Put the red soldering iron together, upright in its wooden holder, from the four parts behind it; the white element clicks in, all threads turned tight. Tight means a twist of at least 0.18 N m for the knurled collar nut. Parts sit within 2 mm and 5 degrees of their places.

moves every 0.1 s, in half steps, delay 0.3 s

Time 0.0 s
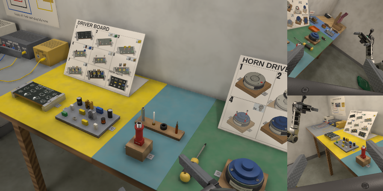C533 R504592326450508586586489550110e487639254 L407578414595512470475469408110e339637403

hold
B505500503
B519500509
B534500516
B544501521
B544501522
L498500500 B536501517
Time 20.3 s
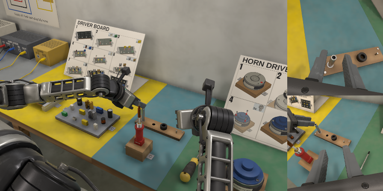C533 R534622406487556582599500515029e525626300 L500651462562565543557500418030e394622432

hold
L504512502
L508526504
L512542506
L514548511
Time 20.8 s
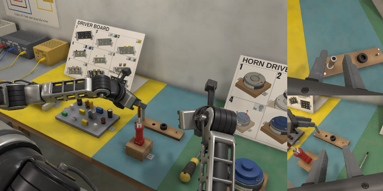C533 R534622406488556582599500515029e525626300 L500651462562565543557500418030e394622432

L512540508
L508526504
L502514502
hold
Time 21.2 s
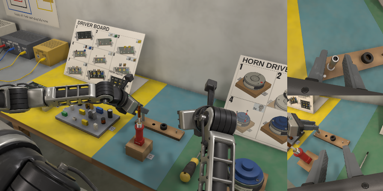C533 R534622406488556582599500515029e525626300 L503659463562565543557500418030e397624429

hold
hold
L500498502500500500471
hold
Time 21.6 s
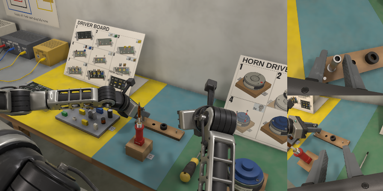C533 R534622406488556582599500515029e525626300 L504663464562565543557500418030e398625428

hold
hold
L500492500
L500478500
L500454496
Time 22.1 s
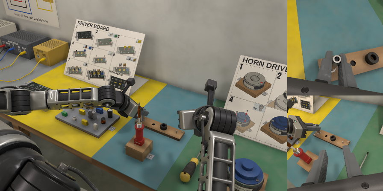C533 R534622406488556582599500515029e525626300 L504663464562565543557500418012e398625428

L500430490500502500500e497472520
L499414482500504500500e497466524
L499406472500506500500
L499402468500506500500
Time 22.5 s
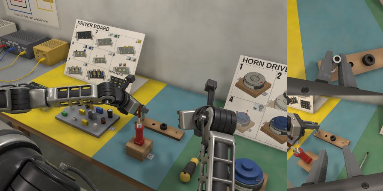C533 R534622406488556582599500515029e525626300 L504657464562565543557500418012e398624429

L497402466500506502500
L497402466500506502500
L499400466500506500500
L500406458500508500500
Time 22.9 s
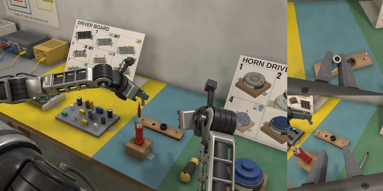C533 R534622406488556582599500515029e525626300 L503634457564565541553501415012e398614435

L496416444500510500500
L495438426500510500500
L493464408500510500500
L494488402500512500500
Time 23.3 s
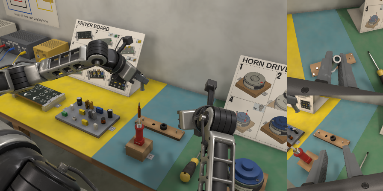C533 R534622406488556582599500515029e525626300 L503613448566565537548501413012e401606437

L493504408500512500500
L494522432498508500500
L497538466
L500542490
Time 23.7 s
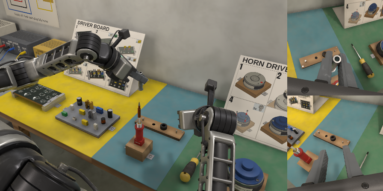C533 R534622406488556582599500515029e525626300 L501607429569565532541501409012e405605436

L500538500
L500526500
L500510500
hold
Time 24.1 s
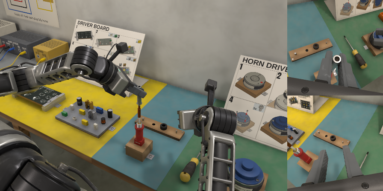C533 R534622406488556582599500515029e525626300 L501614422570565530539500408012e404610434

hold
L500500500502502502500
L500502500502502504500
L500510500
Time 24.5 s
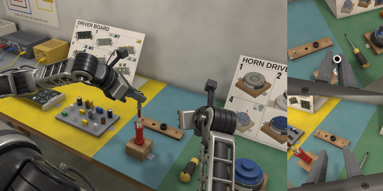C533 R534622406488556582599500515029e525626300 L501617422570565530539500408012e403611434

L500514500
L500510502
hold
L500500500
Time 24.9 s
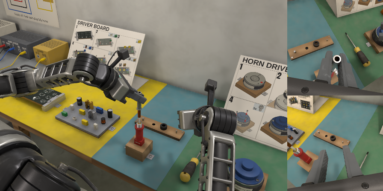C533 R534622406488556582599500515029e525626300 L501618422569566530538502408012e403611434

hold
L500502500
L500512500
L498522500500500498500
L500534500
L500542500
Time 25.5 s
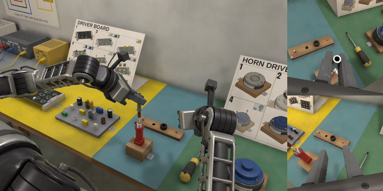C533 R534622406488556582599500515029e525626300 L501620422569566530538502408012e403612434

L500542500
L500538500
L500528500
L500518500
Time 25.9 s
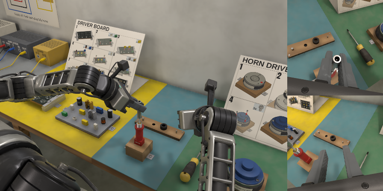C533 R534622406488556582599500515029e525626300 L501628422570565530538501408012e400617433

hold
hold
R500500500500500500512 L500502500500498500519
hold
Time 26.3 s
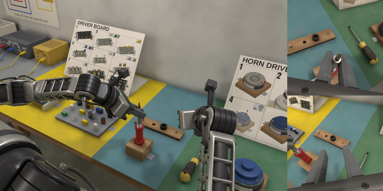C533 R534622406488556582599500515029e525626300 L501632422570565530538501408012e399619432

hold
hold
R500502502 L498498500
R498510510498500500500 L488490496
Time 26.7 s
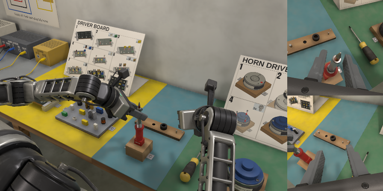C533 R534622406488556582599500515041e525626300 L501633422569565530539501408031e399619432

R493520522496502500500 L476478491
R489536540494502498500 L460464489
R484550555490504498500 L444456494500502498500
R480560565488504500500 L435466524500504496500
R477562569488504498500 L434482558502504494500
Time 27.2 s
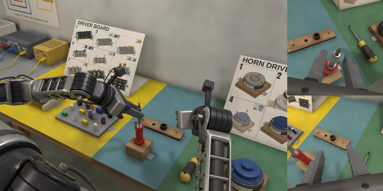C533 R533627411489558581599500514041e524627304 L496628420570565530539501408031e397618434

R477564569490504498500 L435492574502504492500
R478562567490504498500 L437496578502506490500
R480562565492504498500 L441496578502506490500e394482506
R480560565494504500500 L445496572502506492500e404476501
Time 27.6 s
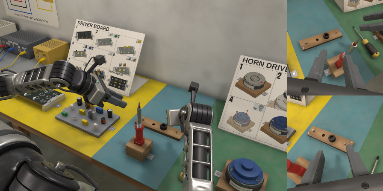C533 R528640426491565575599500511041e521631318 L481623430573562529536501407031e379616439

R482558563496502500500 L458498553502504494500e428480497
R482552559498502498500 L473498535e458488496
R486540544 L487500518
R493524528 L498500506500500500500
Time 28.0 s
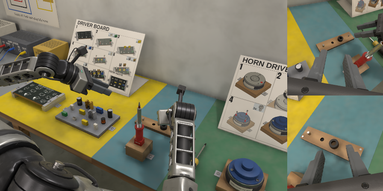C533 R524654440493569572600500509041e515632332 L469622445578556527532500405031e358612439

R498512512
hold
hold
hold
